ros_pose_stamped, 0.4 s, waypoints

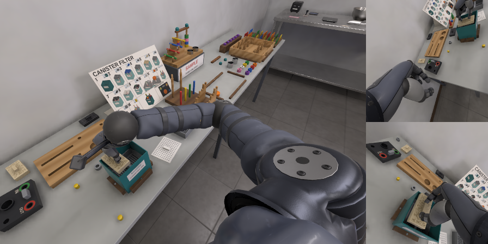R 476 -57 166, 0 0 -100, 97 26 0, 14, tips 15 26 125, 15 65 126, 6 45 62, -10 42 56, -22 42 51. L 385 371 292, 0 0 -100, -85 52 0, 5, tips 15 -32 124, 16 -61 126, 6 -44 74, -10 -41 66, -22 -39 60. Base. Head -40 46. Camera 112 -51 619, 54 -45 -72, -64 -77 0
right_pose: {position: {x: 0.4765, y: -0.0568, z: 0.1661}, orientation: {x: -0.610, y: -0.792, z: -0.001, w: 0.001}}
right_gripper: {position: 0.0145}
right_thumb: {thumb_x: 0.0150, thumb_y: 0.0255, thumb_z: 0.1246}
right_index: {index_x: 0.0151, index_y: 0.0653, index_z: 0.1256}
right_middle: {middle_x: 0.0063, middle_y: 0.0447, middle_z: 0.0624}
right_ring: {ring_x: -0.0104, ring_y: 0.0421, ring_z: 0.0563}
right_little: {little_x: -0.0219, little_y: 0.0416, little_z: 0.0506}
left_pose: {position: {x: 0.3848, y: 0.3705, z: 0.2920}, orientation: {x: -0.489, y: 0.872, z: -0.002, w: 0.001}}
left_gripper: {position: 0.0054}
left_thumb: {thumb_x: 0.0153, thumb_y: -0.0321, thumb_z: 0.1242}
left_index: {index_x: 0.0159, index_y: -0.0614, index_z: 0.1257}
left_middle: {middle_x: 0.0060, middle_y: -0.0438, middle_z: 0.0743}
left_ring: {ring_x: -0.0096, ring_y: -0.0405, ring_z: 0.0657}
left_little: {little_x: -0.0216, little_y: -0.0390, little_z: 0.0597}
base: {forward: 0.0000, left: 0.0000, turn_left: 0.000}
head: {pan: -0.697, tilt: 0.797}

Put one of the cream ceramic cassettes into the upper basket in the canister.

right_pose: {position: {x: 0.4762, y: -0.0572, z: 0.1328}, orientation: {x: -0.610, y: -0.792, z: -0.002, w: 0.001}}
right_gripper: {position: 0.0003}
right_thumb: {thumb_x: 0.0160, thumb_y: 0.0384, thumb_z: 0.1215}
right_index: {index_x: 0.0170, index_y: 0.0524, index_z: 0.1218}
right_middle: {middle_x: 0.0063, middle_y: 0.0448, middle_z: 0.0623}
right_ring: {ring_x: -0.0106, ring_y: 0.0423, ring_z: 0.0562}
right_little: {little_x: -0.0212, little_y: 0.0408, little_z: 0.0511}
left_pose: {position: {x: 0.3845, y: 0.3702, z: 0.2921}, orientation: {x: -0.489, y: 0.872, z: -0.002, w: 0.001}}
left_gripper: {position: 0.0057}
left_thumb: {thumb_x: 0.0154, thumb_y: -0.0318, thumb_z: 0.1242}
left_index: {index_x: 0.0150, index_y: -0.0606, index_z: 0.1257}
left_middle: {middle_x: 0.0060, middle_y: -0.0438, middle_z: 0.0744}
left_ring: {ring_x: -0.0096, ring_y: -0.0405, ring_z: 0.0658}
left_little: {little_x: -0.0213, little_y: -0.0394, little_z: 0.0591}
head: {pan: -0.696, tilt: 0.796}
